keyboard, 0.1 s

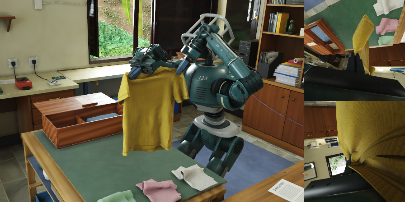R -79 309 1200, -52 37 -77, 83 1 -55, 3. L 132 310 1344, -54 84 -4, 7 0 -100, 3. Base. Camera 764, 1 32 95, 100 -3 0

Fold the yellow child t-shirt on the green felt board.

R> d9 r9 s12 k1 q1 j1 x1 L> d9 r9 s12 e1 j1 x1
